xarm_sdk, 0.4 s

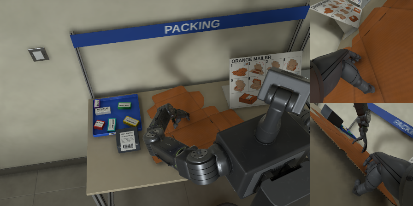R 311 -80 19, 41 12 -91, 87 25 42, 29, tips 13 11 91, 13 67 91, 5 37 63, -8 34 56, -18 33 50. L 554 31 13, 2 -3 -100, -19 98 -3, 81, tips 14 9 103, 18 -89 104, 4 -90 105, -11 -90 102, -24 -88 86. Base. Camera -295 492 1327, 61 -22 -76, -40 -92 -5
right.set_servo_cartesian([310.8, -80.2, 19.0, 155.1, 0.0, 105.9])
right.set_gripper_position(301)
right.move_thumb(13.0, 10.8, 90.5)
right.move_index(13.0, 67.3, 91.3)
right.move_middle(5.4, 36.6, 62.9)
right.move_ring(-8.3, 33.8, 55.9)
right.move_little(-18.3, 32.7, 49.7)
left.set_servo_cartesian([553.8, 30.5, 13.2, -178.4, 0.7, -169.0])
left.set_gripper_position(850)
left.move_thumb(13.7, 8.6, 102.7)
left.move_index(17.7, -89.1, 104.2)
left.move_middle(3.6, -89.5, 105.5)
left.move_ring(-10.5, -90.1, 102.1)
left.move_little(-23.7, -88.0, 85.7)
base.move(0.0, 0.0, 0.0)

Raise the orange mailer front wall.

right.set_servo_cartesian([337.8, -79.9, 25.6, 147.7, 0.0, 105.9])
right.set_gripper_position(307)
right.move_thumb(12.2, 11.3, 90.4)
right.move_index(13.0, 67.1, 91.3)
right.move_ring(-8.3, 33.8, 56.0)
right.move_little(-18.1, 32.7, 49.6)
left.set_servo_cartesian([550.6, 32.2, 22.7, -179.9, 0.1, -169.0])
left.set_gripper_position(842)
left.move_thumb(14.3, 5.8, 102.7)
left.move_index(17.7, -89.0, 104.3)
left.move_middle(3.2, -84.4, 108.1)
left.move_little(-23.7, -87.9, 85.7)
